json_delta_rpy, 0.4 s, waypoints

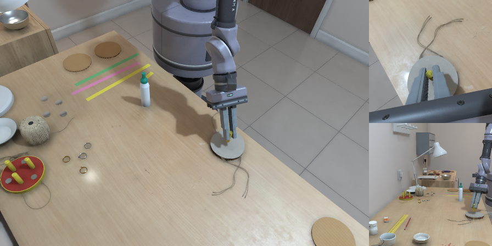R 472 -295 64, 51 -23 -83, -41 -91 0, 12. Camera 716 -764 731, -43 46 -78, 68 73 6

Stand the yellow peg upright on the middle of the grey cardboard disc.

{"arm": {"position": {"x": 0.4, "y": 0.9, "z": -6.9}, "rotation": {"roll": 0.1, "pitch": -0.1, "yaw": 0.0}, "grip": 0.09}}
